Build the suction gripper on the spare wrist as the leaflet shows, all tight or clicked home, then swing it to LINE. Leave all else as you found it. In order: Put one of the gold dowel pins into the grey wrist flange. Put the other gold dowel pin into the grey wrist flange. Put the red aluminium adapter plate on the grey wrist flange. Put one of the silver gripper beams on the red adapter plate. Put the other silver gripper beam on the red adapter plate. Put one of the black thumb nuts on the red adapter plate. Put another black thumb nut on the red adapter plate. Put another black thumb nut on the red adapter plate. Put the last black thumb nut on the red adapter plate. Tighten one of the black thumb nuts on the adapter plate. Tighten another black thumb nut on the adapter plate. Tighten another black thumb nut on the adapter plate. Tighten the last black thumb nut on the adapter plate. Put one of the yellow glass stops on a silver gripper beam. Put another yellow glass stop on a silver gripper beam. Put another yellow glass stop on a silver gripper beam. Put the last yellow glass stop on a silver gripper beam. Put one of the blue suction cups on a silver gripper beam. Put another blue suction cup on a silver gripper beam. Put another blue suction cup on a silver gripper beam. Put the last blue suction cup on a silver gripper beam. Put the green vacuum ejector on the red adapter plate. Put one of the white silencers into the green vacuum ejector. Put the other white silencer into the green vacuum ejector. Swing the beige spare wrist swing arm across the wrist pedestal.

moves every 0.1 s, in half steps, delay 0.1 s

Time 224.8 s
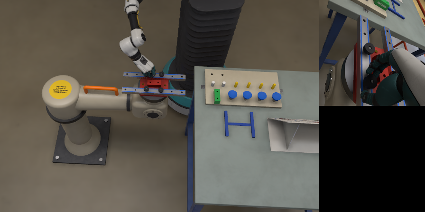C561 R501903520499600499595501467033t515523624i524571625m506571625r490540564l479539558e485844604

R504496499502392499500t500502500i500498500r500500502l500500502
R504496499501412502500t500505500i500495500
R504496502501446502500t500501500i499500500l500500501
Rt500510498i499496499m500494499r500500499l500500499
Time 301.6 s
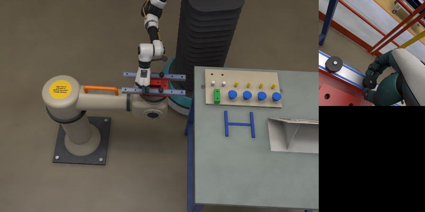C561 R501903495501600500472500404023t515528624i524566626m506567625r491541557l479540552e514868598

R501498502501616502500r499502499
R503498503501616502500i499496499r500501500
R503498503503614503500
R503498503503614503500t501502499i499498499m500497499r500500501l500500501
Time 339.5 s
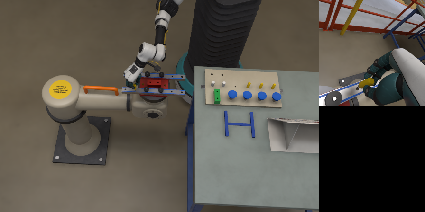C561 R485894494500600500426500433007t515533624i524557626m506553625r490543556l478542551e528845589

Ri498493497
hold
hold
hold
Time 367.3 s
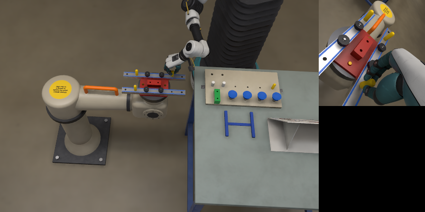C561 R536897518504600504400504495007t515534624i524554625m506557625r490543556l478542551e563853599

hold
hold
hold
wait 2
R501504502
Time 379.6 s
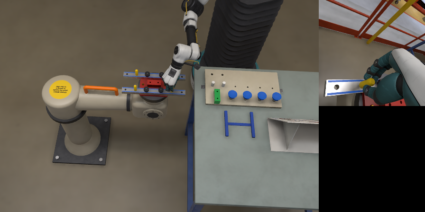C561 R535897493501600502446502416007t516534624i524556626m506557625r490543556l478542551e563848593

hold
R503494503
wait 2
R501496502t501514495i499493497
hold
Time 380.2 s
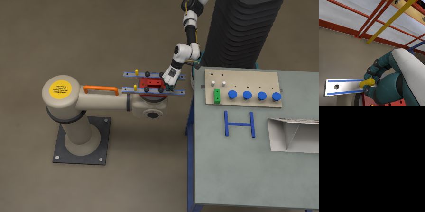C561 R535897493501600502446502416007t516534624i524556626m506557625r490543556l478542551e563848593

hold
hold
R503502503
R503510503
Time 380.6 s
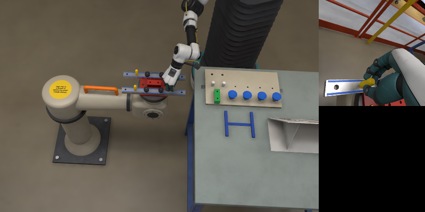C561 R535897493501600502446502416007t515534624i525556625m507557625r490543556l478542551e563848593

R501514502
R503514500
hold
hold
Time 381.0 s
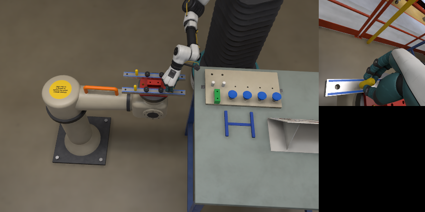C561 R535900493501600502446502416007t515534624i525556625m506556625r490543556l478542551e564849592

hold
R501498502
R501492502
R501490502
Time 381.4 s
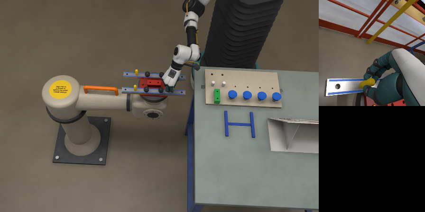C561 R535899493501600502446502416007t515534624i525556625m506557625r490543556l478542551e564849592

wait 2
R504494502t501511497i499495499m499495498
R503496500t500504499i499498499m500498499
Rt500499500i500501500m500501500
Rt500497500i500503500m500503500
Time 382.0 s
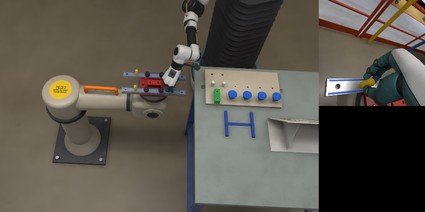C561 R535899493501600502446502416009t515533624i525556625m506557625r490543556l478542551e564849592

R503496503t500495500i500505500m500505500
R503492503t500493500i500509500m500510500r500498503l500498504
R501476504t500496500m500507500r500497504l500499503
R505458503i499506500m500505500r500498507l501498506
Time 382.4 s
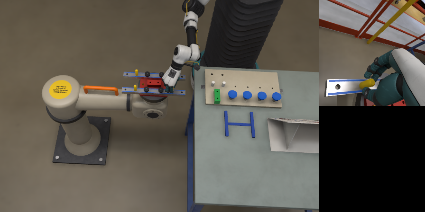C561 R535899493501600502446502416022t515527624i525563625m506564625r490542558l478540553e563849593

R524454500500496500500
R550462499500492500500t500498500i499503500m500503500r500499503l500500503
R582478497500486500500r500500502l500500502
R608490496500482500500t500496500i500504500m500505500r500500502
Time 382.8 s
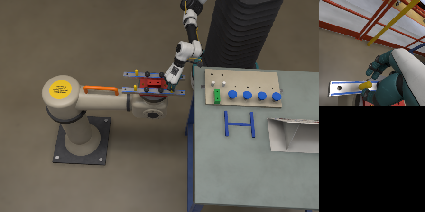C561 R541891492501600502450502414028t515525624i524568625m506568625r490540563l478540557e562848594

R625498494500478500500m500503500r500500502
R634500492500476500500t500495500i500505500m500505500l501500501
R637502492500476500500r500500501
R638502494500478500500t500494500i500505500m500505500
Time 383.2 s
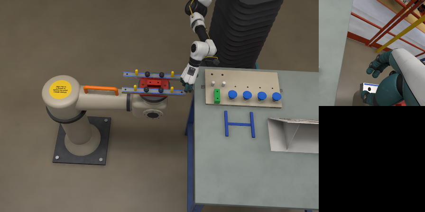C561 R566891491500600502463502407037t515521624i524573625m506573625r490540565l479539559e574858592

R638502494500478500500
R637502492499476498500t500495500i500505500m500505500
R637502492497476500500m500503500
R636502495498476501500t500495500i500505500m500505500
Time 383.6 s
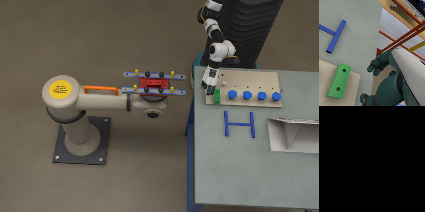C561 R593892489500600501478501402048t515516624i524578625m506579625r490540566l479539559e594866590

R638502494500476500500m500503500
R635502493499476498500t500495500i500505500m500505500
R638502494499476498500m500503500
R631502495499478498500t501497500i500503500m500503500
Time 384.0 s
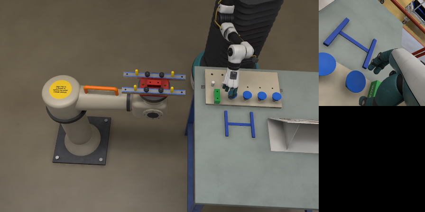C561 R620893487500600500495500400058t514511624i524583625m506584625r490540566l479539559e616869587

R598500497500484500500
R555498499500492500500
R523496502
R505498503499498498500
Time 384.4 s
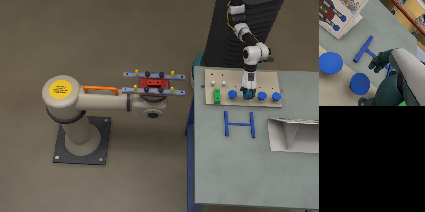C561 R637894486500600501504501400062t515509624i524585625m506585625r490540566l479539559e627867587

hold
R500496503
hold
R503504503
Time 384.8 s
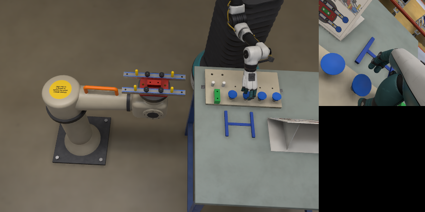C561 R637894487500600500505500400062t515509624i524585625m506585625r490540566l479539559e626868587

R501520502
R501534502
R501538502
R503530503t500506500i500495500m500495500
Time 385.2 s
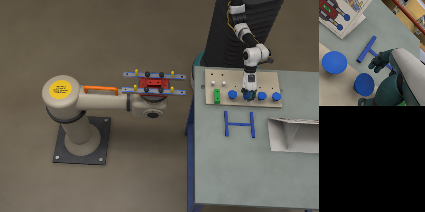C561 R638899486500600500505500400062t515509624i524585625m506585625r490540566l479539559e626868588

R501518504
R501506502i500495500m500495500
Rt500504500i500495500m500495500
R501496502t500504500i500495500m500495500
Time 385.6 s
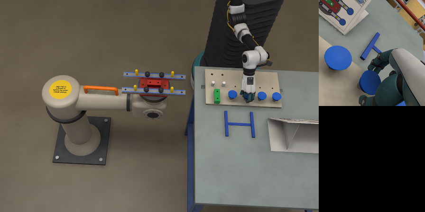C561 R638903486500600500505500400051t515514624i524580625m506580625r490540566l479539559e626869588

Ri500495500m500495500
Rt500504500i500495500m500495500
Rt500504500i500495500m500495500
Rt499500500i500495500m500495500
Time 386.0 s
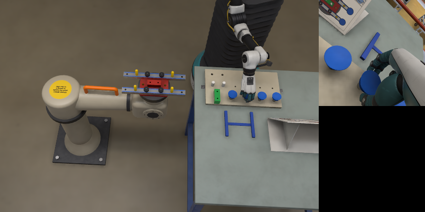C561 R638903486500600500505500400042t515518624i524574625m506574626r490540566l479539559e626869589

Rt500505499i500498499m500497499
Rt501517497i499494499m500493498r500500498l500500498
R500492503t502528493i499489497m500489496r500500497
R500466503t502529492i498487497m499487495l501500497
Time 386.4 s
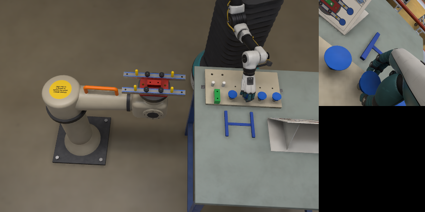C561 R638903486500600500505500400038t515519624i524573625m506573625r490540565l479539558e626869589

R497436503t502528492i498485497m499485495r500500497
R487416503498502501500r500500497l501501498
R469416504501504502500l500500498
R436430506501508502500r500500497l500500498
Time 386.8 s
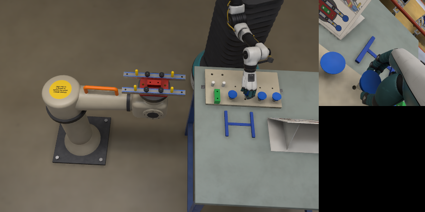C561 R636891487500600499504499400036t516521624i523572625m505572625r490540561l479540555e624867586

R406444508500512500500
R383468509500514500500r500501497l500501498
R370482510500514500500
R366492511500514500500
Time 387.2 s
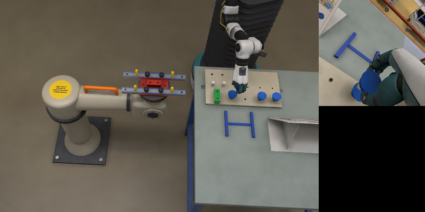C561 R616883488500600500496500400036t516521624i523572625m505572625r490540558l479540553e606866585

R365494512500516500500r500501498l500501498
R363494511500516500500
R363494511500516500500
R363494511500516500500t501528492r499502499
